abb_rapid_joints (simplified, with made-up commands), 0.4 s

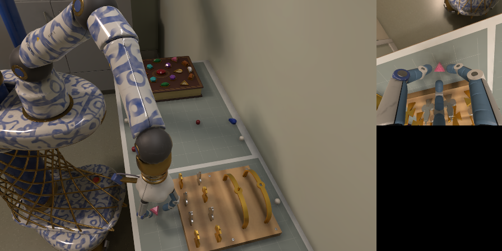R joints 11 46 -37 90 32 56 -120, 477 -306 36, 0 0 -100, 48 88 0, 35, tips 0 -25 147, 22 13 147, -22 13 147. Torso joints 521. Base. Camera 545 -653 711, -1 70 -72, 99 8 7
MoveAbsJ [11.3,45.9,-37.5,89.6,32.3,55.5,-120.2], v10, fine, tool0;
g_MoveTo 34.9;
Set_thumb [0.0,-25.3,146.7];
Set_index [22.1,12.6,146.7];
Set_middle [-22.1,12.6,146.7];
Set_torso [521.1];
Set_base [0.0,0.0,0.0];

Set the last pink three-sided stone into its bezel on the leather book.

MoveAbsJ [11.2,46.1,-37.4,89.9,32.5,55.2,-119.8], v10, fine, tool0;
g_MoveTo 28.6;
Set_thumb [0.0,-20.3,146.7];
Set_index [18.1,10.6,146.7];
Set_middle [-17.1,9.7,146.7];
Set_base [0.1,0.1,0.0];
